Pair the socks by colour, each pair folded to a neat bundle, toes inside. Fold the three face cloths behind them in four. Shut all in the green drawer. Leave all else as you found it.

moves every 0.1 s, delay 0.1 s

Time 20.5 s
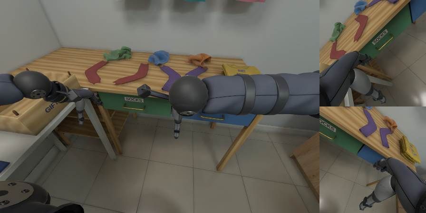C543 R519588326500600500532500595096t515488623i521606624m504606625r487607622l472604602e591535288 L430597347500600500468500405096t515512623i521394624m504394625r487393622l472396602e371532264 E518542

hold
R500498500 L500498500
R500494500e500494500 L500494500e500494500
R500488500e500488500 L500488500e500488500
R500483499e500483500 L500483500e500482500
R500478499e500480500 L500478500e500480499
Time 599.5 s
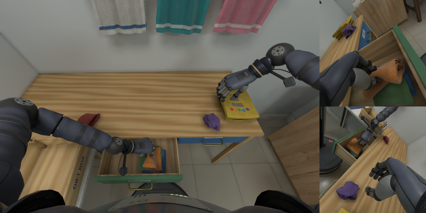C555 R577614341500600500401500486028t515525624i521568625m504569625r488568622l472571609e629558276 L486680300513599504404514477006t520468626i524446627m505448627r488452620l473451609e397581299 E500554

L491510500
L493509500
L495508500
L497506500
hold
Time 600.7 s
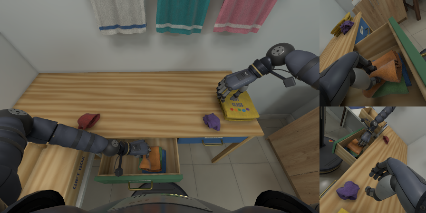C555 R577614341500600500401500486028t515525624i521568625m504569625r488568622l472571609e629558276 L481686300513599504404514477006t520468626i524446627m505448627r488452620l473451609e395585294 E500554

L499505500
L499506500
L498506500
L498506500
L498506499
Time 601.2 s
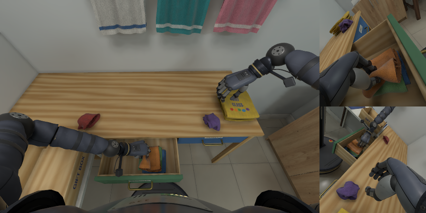C555 R577614341500600500401500486028t515525624i521568625m504569625r488568622l472571609e629558276 L480689300513599504404514477006t520468626i524446627m505448627r488452620l473451609e394588292 E500554

L498506499
L499505500499500499500
L499505501
L499505500500500500500
L499504500
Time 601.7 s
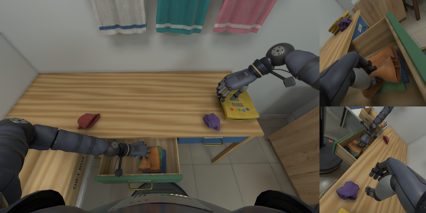C555 R577614341500600500401500486028t515525624i521568625m504569625r488568622l472571609e629558276 L480692300514599503404514477006t520468626i524446627m505448627r488452620l473451609e394591290 E500554

hold
hold
L499500499t500464485
L498500499t498472489i496513494m500505496r499495501l498496501
L497499500t496494497i498497499m499491499r499489501l497484502
L497499500t496511498i498481499m499482499r500478502l499476501
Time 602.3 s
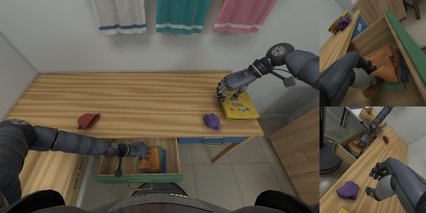C555 R577614341500600500401500486028t515525624i521568625m504569625r488568622l472571609e629558276 L479692300514599503404514477008t519468625i523445627m505446626r488449621l471448610e393591289 E500554

L497499500t496516499i499481499m499479499r500477501l502477499
L497499500t497517499i498482498m500484499
L496499500t499509500i499492499m500493500r500492500l502493498
L496499500t500502500i499498500r500497500
L496499499i500501500
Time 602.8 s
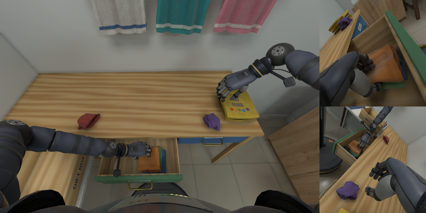C555 R577614341500600500401500486028t515525624i521568625m504569625r488568622l472571609e629558276 L477692300514599503404514477047t515485624i521422625m504423625r487424622l473422609e392590288 E500554

L497499500
L497499500t500499500i500501500
L497499500
hold
L498500500
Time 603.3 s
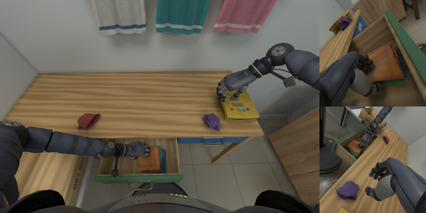C555 R577614341500600500401500486028t515525624i521568625m504569625r488568622l472571609e629558276 L476691300514599503404514477045t515483624i521423625m504423626r487423622l473421609e391590287 E500554

L499500500
hold
hold
L499495500
L499489500
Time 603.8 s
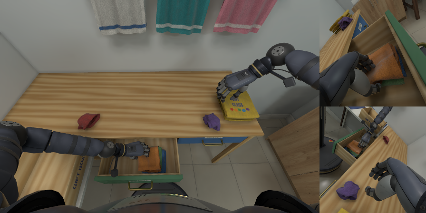C555 R577614341500600500401500486028t515525624i521568625m504569625r488568622l472571609e629558276 L475690300514599503404514477045t515483624i521424625m504423626r487423622l473421609e390589287 E500554

L499484500
L499481499
L499479500
L499478500e498477511
L499478500
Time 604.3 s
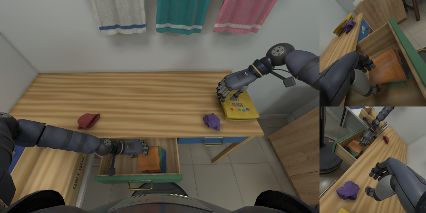C555 R577614341500600500401500486028t515525624i521568625m504569625r488568622l472571609e629558276 L475680300514599503404514477045t515483624i521424625m504423626r487423622l473421609e388580291 E500554

L499479500
L499481499
L499483500
L499486500
L500490500
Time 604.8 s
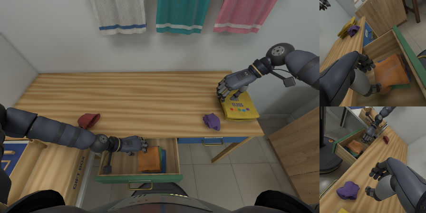C555 R577614341500600500401500486028t515525624i521568625m504569625r488568622l472571609e629558276 L474671300514599503404514477045t515483624i521424625m504423626r487423622l473421609e387570294 E500554

L500495500
hold
hold
hold
Le498503497
Le495504494
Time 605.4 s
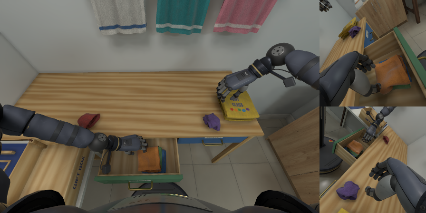C555 R577614341500600500401500486028t515525624i521568625m504569625r488568622l472571609e629558276 L474669300514599503404514477045t515483624i521424625m504423626r487423622l473421609e387569294 E500554

Le494506492
Le494505492
Le495506492
Le495506492
hold
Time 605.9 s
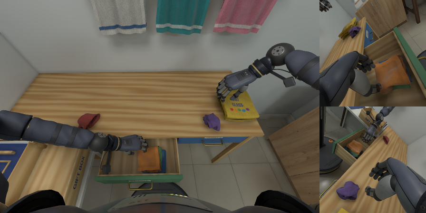C555 R577614341500600500401500486028t515525624i521568625m504569625r488568622l472571609e629558276 L474669300514599503404514477045t515483624i521424625m504423626r487423622l473421609e384573290 E500554

Le495506492
hold
L500500499e495507491
Le495507490
hold
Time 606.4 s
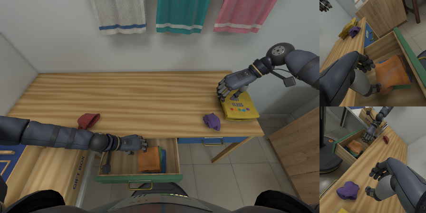C555 R577614341500600500401500486028t515525624i521568625m504569625r488568622l472571609e629558276 L474669300514599503404514477045t515483624i521424625m504423626r487423622l473421609e382576286 E500554

Le496507491
hold
Le495509488
Le495511486
Le495511486
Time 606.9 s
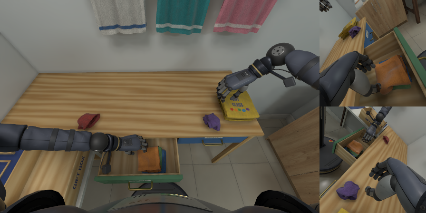C555 R577614341500600500401500486028t515525624i521568625m504569625r488568622l472571609e629558276 L474669300514599503404514477045t515483624i521424625m504423626r487423622l473421609e380580281 E500554

Le496510487
Le497512485
Le497513484
Le497513483
Le498514482
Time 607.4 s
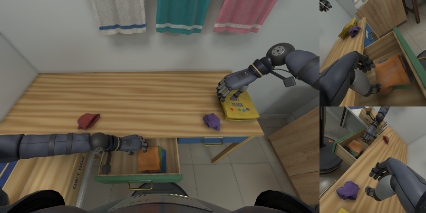C555 R577614341500600500401500486028t515525624i521568625m504569625r488568622l472571609e629558276 L474669300514599503404514477045t515483624i521424625m504423626r487423622l473421609e378586273 E500554

Le499515481
L500500499e500516480
Le501517479
L500496500t500508500i500492500m500492499r500492500l500493500e501512483
L498488501500501501500t500516500i500484500m500484499r500485500l500487499e498501492
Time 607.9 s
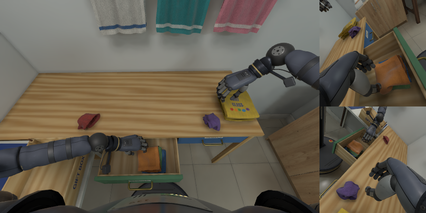C555 R577614341500600500401500486028t515525624i521568625m504569625r488568622l472571609e629558276 L474669300514599503404514477048t515485624i521422625m504422625r487421622l473419609e378594263 E500554

L495478503500502502500t500523500i500477500m500477500r500484500l500483497
L492470506500504502500t501518500i500481499m500478500r500482499l500484494
L487468509500505502500t500514498i500490499
L478474512500506502500t500507499i500495499r500492500l499493496
L471483514499507502500i500497499r500495500l499498499
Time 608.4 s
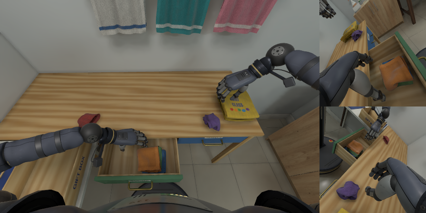C555 R577614341500600500401500486028t515525624i521568625m504569625r488568622l472571609e629558276 L468655304510599503402510484096t515511623i521396625m504394625r487397621l472397603e374585264 E500554

L467490516499507502500r500496500
L466493517500507501500l500501501
L466494518500508501500l501500500
L466494517500508501500l500499499
L466494517500507501500
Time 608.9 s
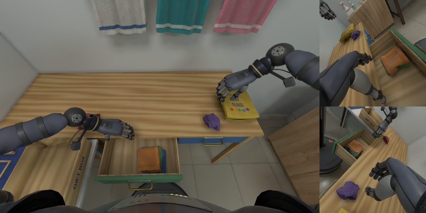C555 R577614341500600500401500486028t515525624i521568625m504569625r488568622l472571609e629558276 L450651313508600501400508498096t515512623i521394624m504394625r487393622l473398603e370578262 E500554

L465494517500507502500
L465494518500508502500
L466495517500508501500
L466495517500507501500
L466495517500507502500
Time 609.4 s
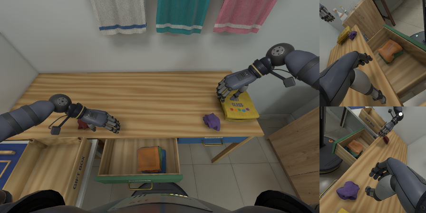C555 R577614341500600500401500486028t515525624i521568625m504569625r488568622l472571609e629558276 L431648322506600500401506512096t515513623i521394624m504394625r487393622l473399604e370575263 E500554

L466495518500508502500
L466496518500508502500
L466498520500508502500e506500515
L468500521500508502500
L468501522500508502500
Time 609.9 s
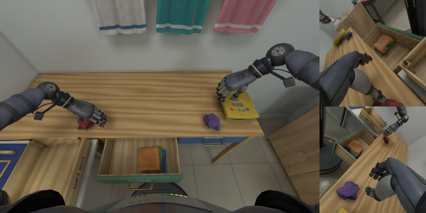C555 R577614341500600500401500486028t515525624i521568625m504569625r488568622l472571609e629558276 L413646332503600500404503526096t515512623i521394624m504394625r487393622l473399604e373576270 E500554

L469502522501508502500
L469503523501508502500
L471506522501508502500
L476511518500507502500
L483514512500505502500
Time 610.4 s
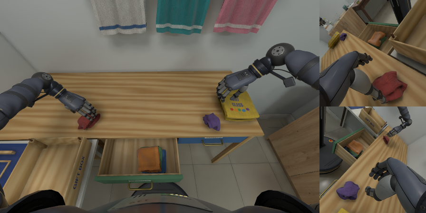C555 R577614341500600500401500486028t515525624i521568625m504569625r488568622l472571609e629558276 L398649344502600500408501540096t515512623i521394624m504394625r487393622l473399604e381579283 E500554

L492515506
L498513501
hold
L499502500
hold
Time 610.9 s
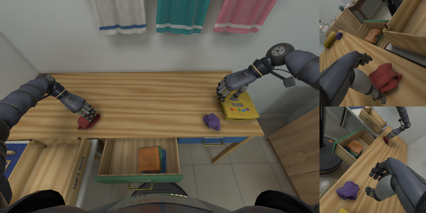C555 R577614341500600500401500486028t515525624i521568625m504569625r488568622l472571609e629558276 L395654345500600500409500542096t515512623i521394624m504394625r487393622l472398604e385581286 E500554

hold
L501501500
L500503499
L500505499
L500506500
L501506500
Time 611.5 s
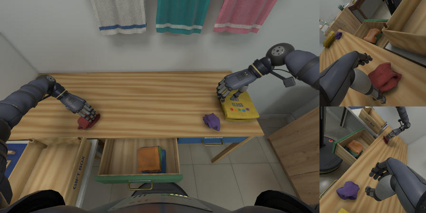C555 R577614341500600500401500486028t515525624i521568625m504569625r488568622l472571609e629558276 L395655345500600500409500542096t515512623i521394624m504394625r487393622l472398604e386582287 E500554

L501506500
L501506500
L500505500
L500505500
L500506500
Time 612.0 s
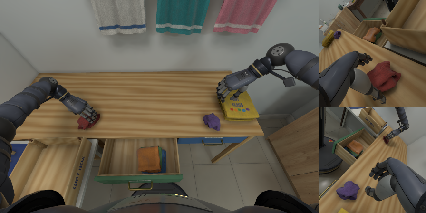C555 R577614341500600500401500486028t515525624i521568625m504569625r488568622l472571609e629558276 L396658345500600500409500542096t515512623i521394624m504394625r487393622l472398603e387584287 E500554

L500506500
L501505500
L501505500
L500506499
L500506499
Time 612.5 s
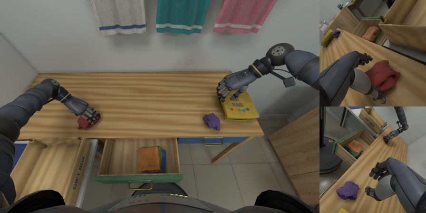C555 R577614341500600500401500486028t515525624i521568625m504569625r488568622l472571609e629558276 L396661345500600500409500542096t515512623i521394624m504394625r487393622l472398603e389585288 E500554

L500506500
L500506500
L500506500
L500506500
L500505499
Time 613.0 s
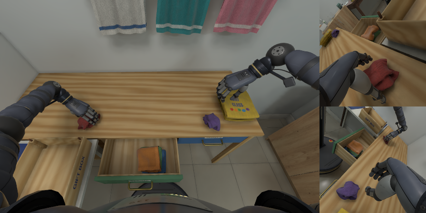C555 R577614341500600500401500486028t515525624i521568625m504569625r488568622l472571609e629558276 L396665345500600500409500542096t515512623i521394624m504394625r487393622l472397603e391587290 E500554

L500505499
L500505500
hold
L501501500
hold
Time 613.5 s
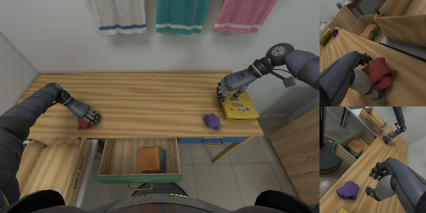C555 R577614341500600500401500486028t515525624i521568625m504569625r488568622l472571609e629558276 L396667345500600500409500542096t515512623i521394624m504394625r487393622l472397603e392588290 E500554

L500500500
hold
Lt500495501i500504501m500503500r500503500l500503501
Lt500487501i500516501m500512500r500511500l500509505
Lt500485501i500516501m500513500r500512500l500511505
Li500513500m500513500r500512500l500511503
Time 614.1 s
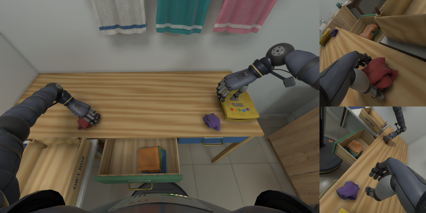C555 R577614341500600500401500486028t515525624i521568625m504569625r488568622l472571609e629558276 L396667345500600500409500542081t515502624i521408625m504404625r487403622l472406607e392588290 E500554

Li500513500m500512500r500512500l500510502
Li500512500m500512500r500512500
Lt500497498i500506500m500512500r500512500l500505500
Lt500490499i500503500m500505500r500505500l500505500
Lt500493500i500501500m500501500r500505500l500505500
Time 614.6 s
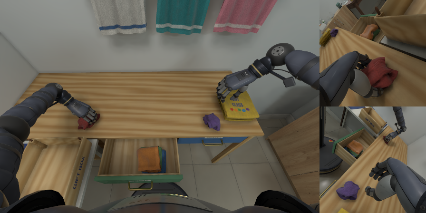C555 R577614341500600500401500486028t515525624i521568625m504569625r488568622l472571609e629558276 L396667345500600500409500542055t515492624i521422625m504421625r487420622l472419609e392588290 E500554

Li500505500m500501500r500508500l500508500
Lt500499500i500501500r500502500l500501500
Lt500498500m500501500r500503500l500502500
Lt500494500i500501500m500501500r500502500l500502500
Lt500499500i500500501m500500501r500499500l500498500
Lt500496500i500503500m500502500r500503500l500502500
